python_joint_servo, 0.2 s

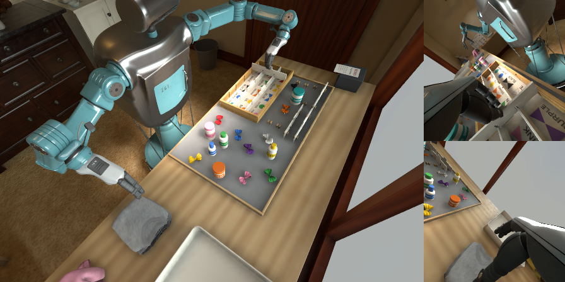R joints 12 65 47 122 82 -102 6, 418 -458 211, 0 0 -100, 99 17 0, 96, tips 15 -12 123, 21 106 124, 4 106 125. L joints 85 82 -70 83 128 -90 -92, 451 443 100, 0 -8 -100, 2 100 -8, 0, tips 15 -40 124, 20 -54 126, 4 -55 125. Torso joints 153. Base. Camera 807 -487 763, -39 44 -81, 81 59 -7
right.servo_j([0.218, 1.128, 0.828, 2.128, 1.423, -1.777, 0.101])
right.gripper.move(0.096)
right.move_thumb(0.015, -0.012, 0.123)
right.move_index(0.021, 0.106, 0.124)
right.move_middle(0.004, 0.106, 0.125)
left.servo_j([1.483, 1.427, -1.214, 1.442, 2.242, -1.564, -1.599])
left.gripper.move(0.000)
left.move_thumb(0.015, -0.040, 0.124)
left.move_index(0.020, -0.054, 0.126)
left.move_middle(0.004, -0.055, 0.125)
torso.move(0.153)
base.move(0.000, 0.000, 0.000)

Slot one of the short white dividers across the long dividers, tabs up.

left.servo_j([1.480, 1.419, -1.215, 1.432, 2.241, -1.567, -1.602])
left.move_thumb(0.016, -0.055, 0.119)
left.move_index(0.020, -0.044, 0.122)
left.move_middle(0.004, -0.049, 0.123)
